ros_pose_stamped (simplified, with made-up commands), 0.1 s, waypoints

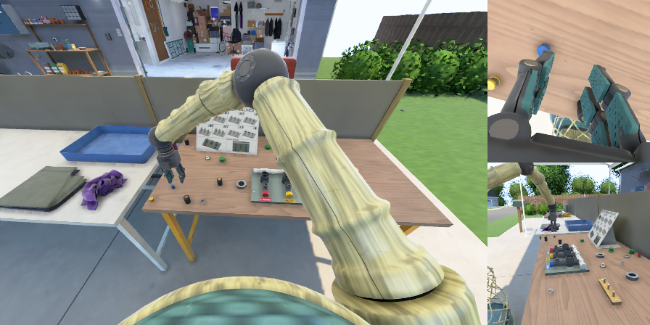R 694 325 89, 0 -1 -100, 1 -100 1, 45. Base. Head 0 41. Camera 135 -1 667, 76 -1 -65, -1 -100 0
pose: {position: {x: 0.6936, y: 0.3254, z: 0.0889}, orientation: {x: 1.000, y: 0.004, z: -0.001, w: 0.004}}
gripper: {position: 0.0447}
base: {forward: 0.0000, left: 0.0000, turn_left: 0.000}
head: {pan: -0.007, tilt: 0.713}

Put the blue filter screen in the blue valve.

pose: {position: {x: 0.6976, y: 0.3456, z: 0.0793}, orientation: {x: 1.000, y: 0.000, z: 0.000, w: 0.000}}
gripper: {position: 0.0439}
